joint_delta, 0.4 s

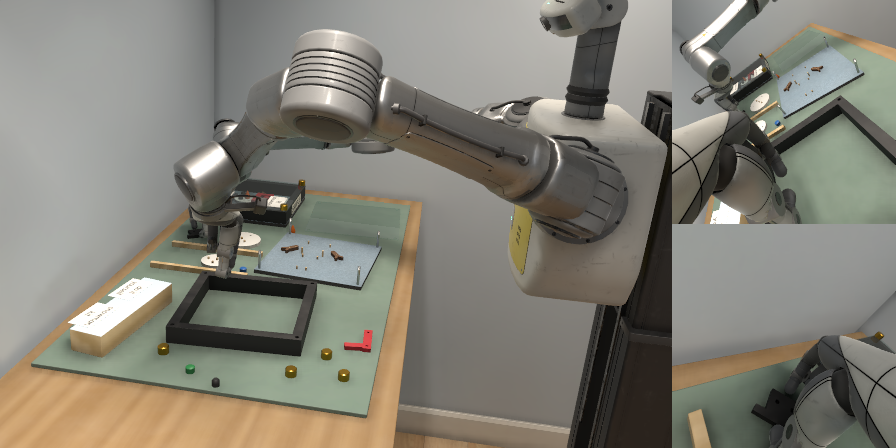R joints 67 44 -60 59 -140 76 -92, 814 -312 16, 11 5 -99, 60 -80 3, 24, tips 15 23 122, 17 78 124, 7 47 80, -11 44 71. L joints 107 54 -111 104 138 -30 -45, 619 96 120, 0 0 -100, -11 99 0, 7, tips 17 -34 122, 18 -67 124, 6 -47 80, -11 -43 71. Torso joints 650. Base. Camera 296 1176 635, 12 -93 -35, -99 -15 6

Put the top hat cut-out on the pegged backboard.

R500500500500500500500488t502509500i502491500m501500500r500500499 L500500500500500500500499t501499500i500501500m500500500r500500500 B500500500
